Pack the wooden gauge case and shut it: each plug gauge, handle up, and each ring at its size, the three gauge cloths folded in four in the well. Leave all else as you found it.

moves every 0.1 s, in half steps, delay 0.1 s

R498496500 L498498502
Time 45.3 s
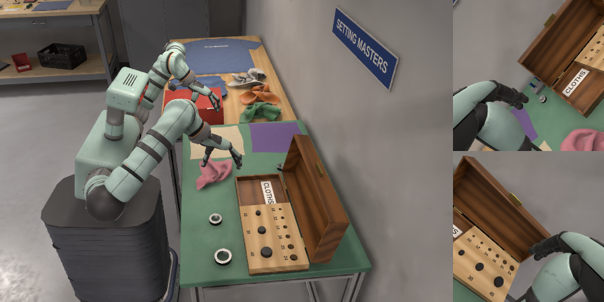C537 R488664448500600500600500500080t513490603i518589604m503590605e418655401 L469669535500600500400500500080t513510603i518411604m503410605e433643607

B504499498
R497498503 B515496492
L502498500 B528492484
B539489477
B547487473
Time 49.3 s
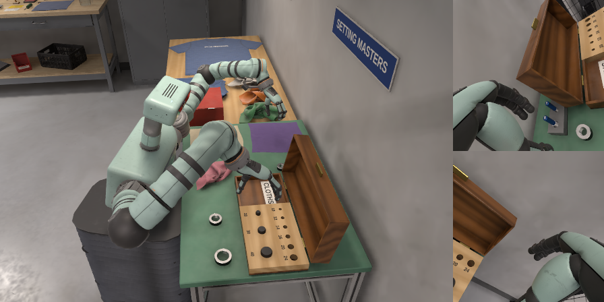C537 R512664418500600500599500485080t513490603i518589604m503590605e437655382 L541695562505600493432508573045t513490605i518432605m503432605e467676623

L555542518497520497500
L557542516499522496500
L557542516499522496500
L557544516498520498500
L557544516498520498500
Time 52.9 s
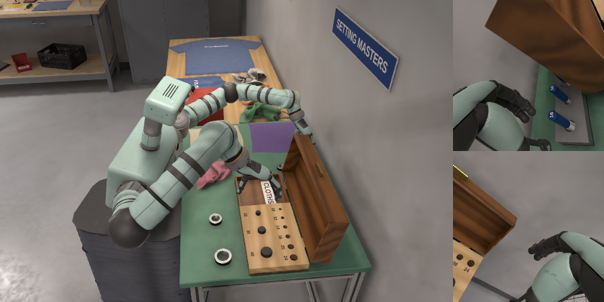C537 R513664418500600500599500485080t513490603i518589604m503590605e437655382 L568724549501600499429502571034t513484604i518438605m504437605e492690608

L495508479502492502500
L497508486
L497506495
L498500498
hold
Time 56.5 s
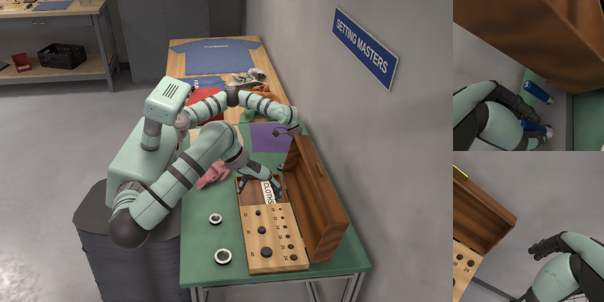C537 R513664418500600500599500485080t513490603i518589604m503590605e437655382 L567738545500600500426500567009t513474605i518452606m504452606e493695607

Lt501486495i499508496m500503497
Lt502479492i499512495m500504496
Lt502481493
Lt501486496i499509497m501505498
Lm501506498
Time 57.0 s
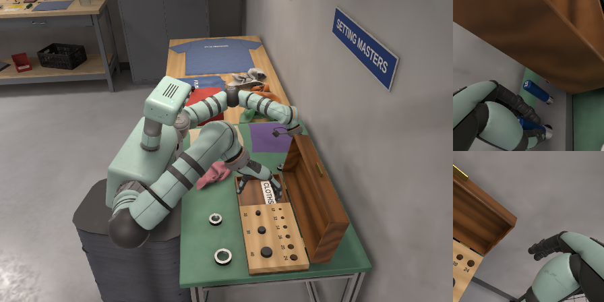C537 R513664418500600500599500485080t513490603i518589604m503590605e437655382 L568738545500600500426500567006t513471604i518453605m503452605e493695607

hold
L498496502i499510496
hold
hold
L496486501
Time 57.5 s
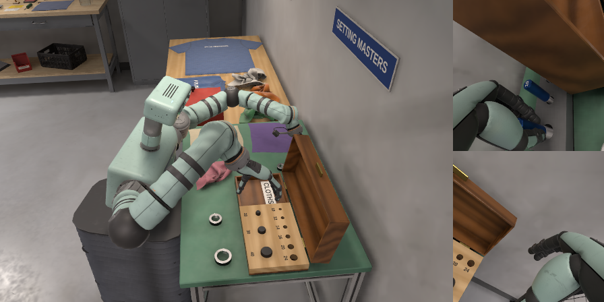C537 R513664418500600500599500485080t513490603i518589604m503590605e437655382 L568738545500600500426500567006t513471604i517453605m503452606e493695607

L496478501
L498474498
L498472498
L498474500
L497476503t500485494i500510496m500506497
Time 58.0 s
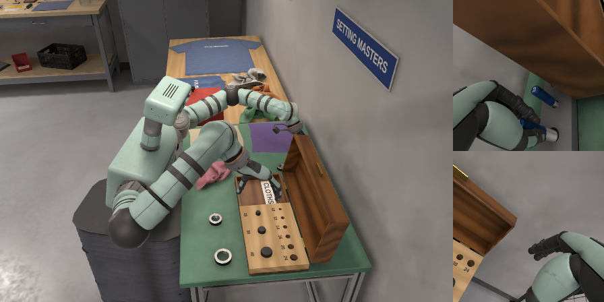C537 R513664418500600500599500485080t513490603i518589604m503590605e437655382 L567732545500600500426500567006t513472604i517453605m503452606e493693607

L490478510t501483493i500511495m500507496
L484480520t501481492i500513494m501508496e488486511
L473480527t501481492
L463478529
L454478525i497511495
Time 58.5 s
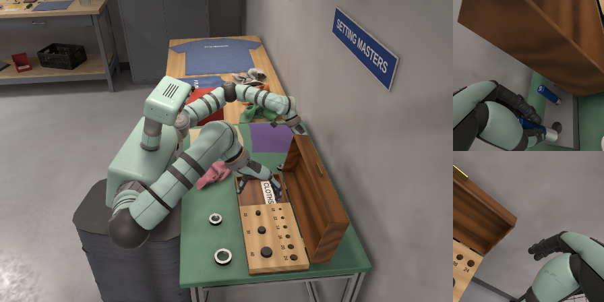C537 R513664418500600500599500485080t513490603i518589604m503590605e437655382 L564728549500600500426500567005t513471604i519454605m504452605e490689610

L445482519
L436486508
L432488497
L429490494
L428490492
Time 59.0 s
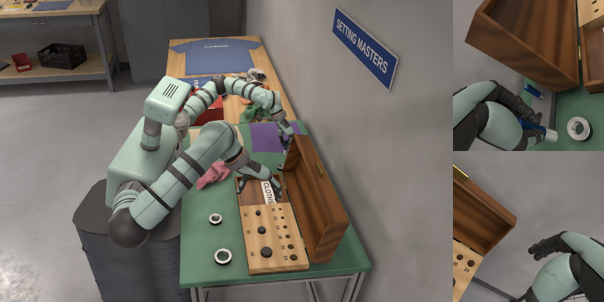C537 R513664418500600500599500485080t513490603i518589604m503590605e437655382 L549724553501600500426501567006t512471604i517454605m504451606e478685619

L433492486t503481492m500510495
L438492479
L445492465
L455494455
L463494445
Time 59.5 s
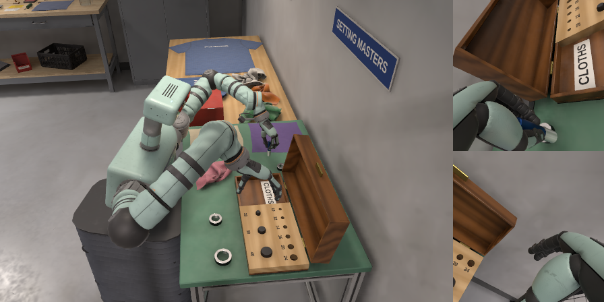C537 R512664418500600500599500485080t513490603i518589604m503590605e437655382 L530722546501600500426500567005t512471604i517454605m502452605e471681622

L468494440
L471494437
L475494434e550500466
L482496432
L491496432
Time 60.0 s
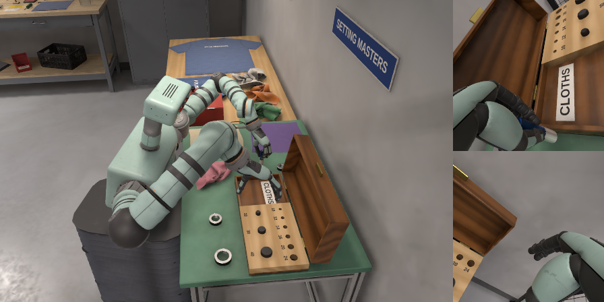C537 R513664418500600500599500485080t513490603i518589604m503590605e437655382 L523722531500600500426500567005t512471604i517454605m502452605e481682616

L499498433
L505498433
L507496431
L505498431
L507498431
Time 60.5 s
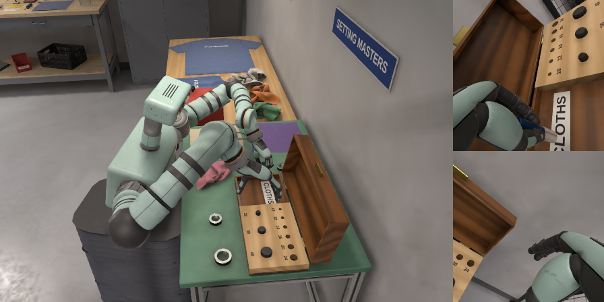C537 R513664418500600500599500485080t513490603i518589604m503590605e437655382 L524722509500600500426499567005t512471604i517454605m502452605e499682597

L507496433
L507498433
L507498433
L507498433
L507496431
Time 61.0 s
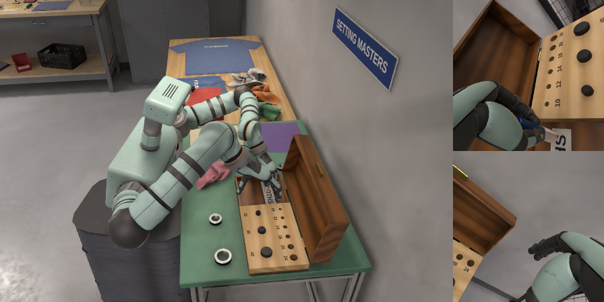C537 R513664418500600500599500485080t513490603i518589604m503590605e437655382 L527722490500600501426499567005t512471604i517454605m502452605e508682578

L507496433
L507498433
L510498434
L512498436
L516500437
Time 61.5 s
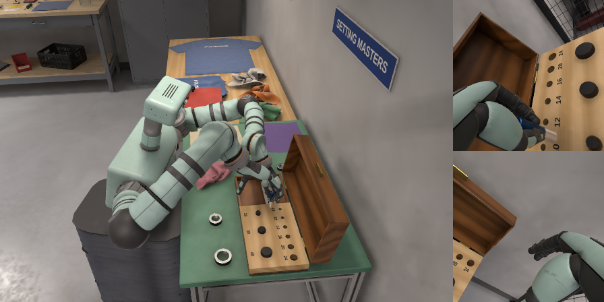C537 R512664418500600500599500485080t513490603i518589604m503590605e437655382 L530723472500600501426499567005t512471604i517454605m502452605e510683562

L523502439
L528504442
L530504444t502482493i500511496m502510494
L532504450
L528506459
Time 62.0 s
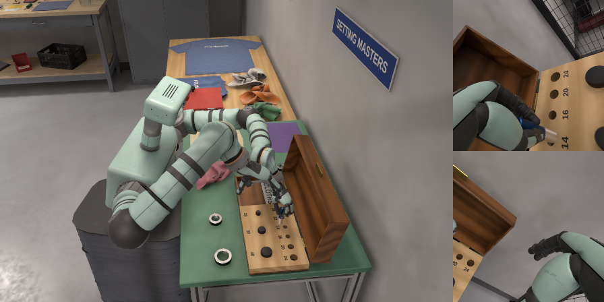C537 R513664418500600500599500485080t513490603i518589604m503590605e437655382 L537724453499600501426499567005t513471604i517454605m503452605e510686541

L520510473
L513510487
L505504497
hold
hold
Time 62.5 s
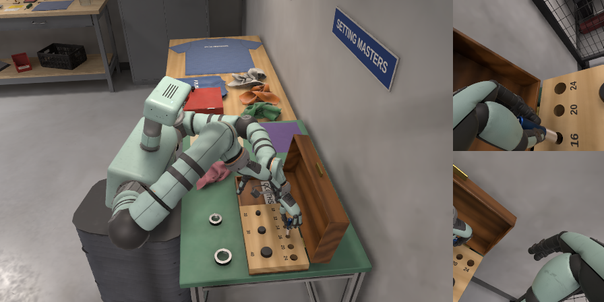C537 R513664418500600500599500485080t513490603i518589604m503590605e437655382 L542727447500600500426500567005t513471604i518454605m504451605e509689535

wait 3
L499496504
hold
L499496504
hold
hold
L498498502
L497502503498498498500
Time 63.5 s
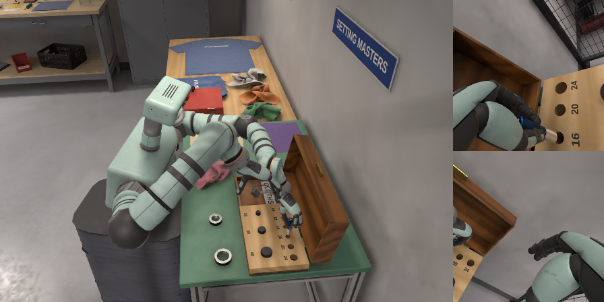C537 R512664418500600500599500485080t513490603i518589604m503590605e437655382 L542727447500600500426500567005t513471604i518454605m504451605e509689536

L497506503496500499500
L498506502496500499500
L498506502
L498506502
L497504503
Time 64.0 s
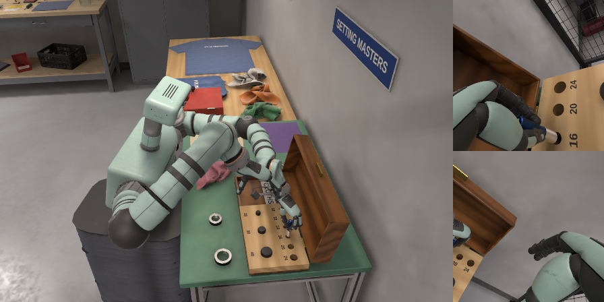C537 R513664418500600500599500485080t513490603i518589604m503590605e437655382 L542730447501600498425502567005t513471604i518454605m504451605e509691537

L497502503
L498502502
L498502502
L498502502
hold
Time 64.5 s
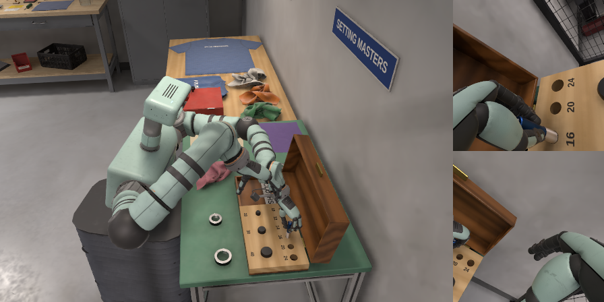C537 R512664418500600500599500485080t513490603i518589604m503590605e437655382 L542731447501600498425502567005t513471604i518454605m504451605e509692537

L498500502
L498502502
L497504503
L497504503
L498504502
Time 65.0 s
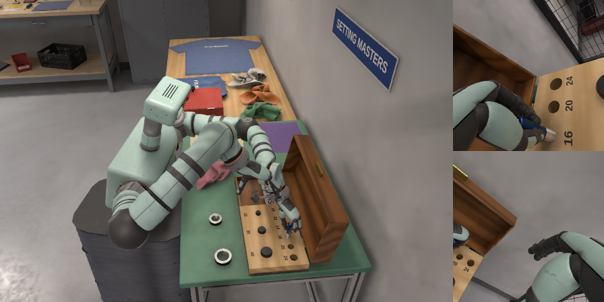C537 R512664418500600500599500485080t513490603i518589604m503590605e437655382 L542733447501600498425502567005t513471604i518454605m504451605e509693537

L498504502
L498506502
L498506502
L498504502t503481493m500511494
L498504502
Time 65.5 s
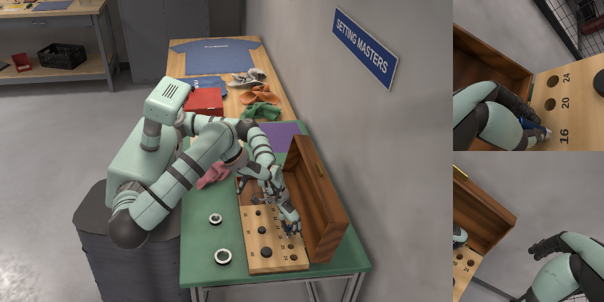C537 R512664418500600500599500485080t513490603i518589604m503590605e437655382 L542735447501600498425502567005t513471604i518454605m504451605e510694537

L498504502
L499504504
L499504504
L498496502
hold
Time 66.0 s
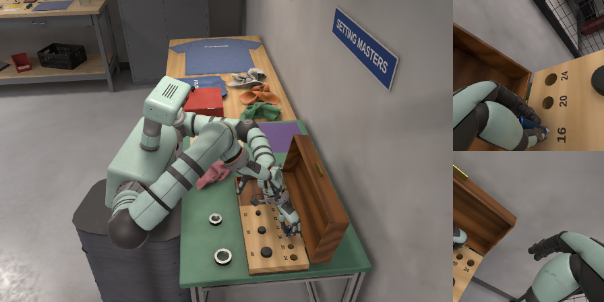C537 R512664418500600500599500485080t513490603i518589604m503590605e437655382 L542737447501600497425502567005t514471604i518454605m504452605e510695537

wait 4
Lt501487496i500507497m500507497
Lt500497499i500502499m500502499
Lt500501500i500499500m500499500
Lt500501500i499498500m501498500
Lt500502500i499498500m500498500
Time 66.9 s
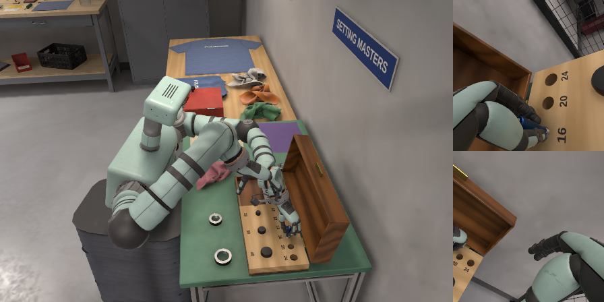C537 R512664418500600500599500485080t513490603i518589604m503590605e437655382 L542736447501600498425502567008t514473604i518453605m503451605e510695537

Lt500502500i500498500m500497500
Lt500507500i500491500m500493500
Lt499509500i500487500m500491500
Lt499507500i500490500
Lt499503500i500495500
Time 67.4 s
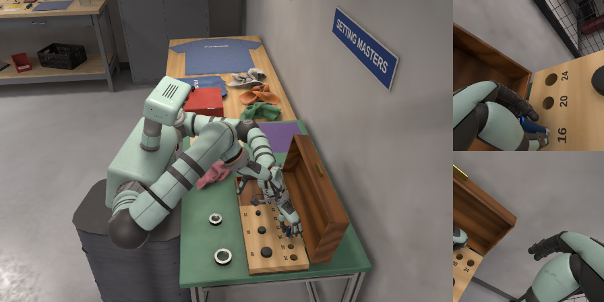C537 R513664418500600500599500485080t513490603i518589604m503590605e437655382 L542737447501600498425502567025t513480604i518442605m503443605e510695537

Lm500498500
hold
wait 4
L498492502
L498478502
L497464505
